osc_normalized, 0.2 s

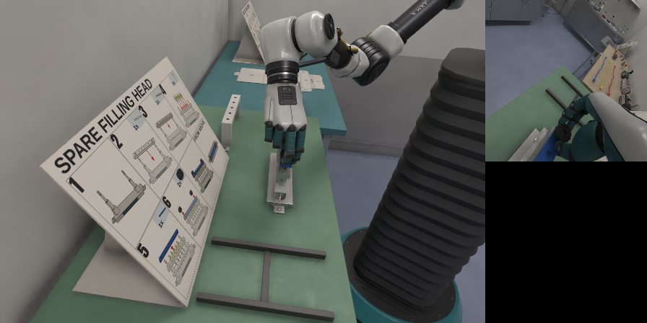R 560 -335 135, -1 1 -100, 74 67 0, 22, tips 14 28 125, 24 65 126, 6 64 125, -9 40 59, -21 40 54. Base. Camera 1023 -122 470, -66 -46 -59, -60 79 6

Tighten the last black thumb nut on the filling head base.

[0.000, 0.000, 0.000, -0.012, 0.003, -0.633, 0.84, 0.000, 0.000, 0.000, 0.000, 0.000, 0.000, 0.000, 0.000, 0.000, 0.000, 0.003, -0.008, -0.002, 0.005, -0.008, 0.000, 0.000, 0.000]
